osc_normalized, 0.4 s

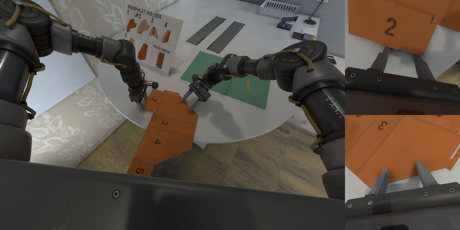R 549 -21 1067, -42 59 -69, 81 58 0, 61. L 537 214 1067, 9 -2 -100, -99 13 -9, 56. Base. Head 6 57. Camera 115 10 1620, 54 6 -84, 11 -99 0

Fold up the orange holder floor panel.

[-0.002, 0.002, -0.001, 0.000, 0.000, 0.000, -0.11, 0.001, -0.029, 0.088, -0.078, 0.142, 0.056, -0.01, 0.000, 0.000, 0.000, 0.000, 0.000]
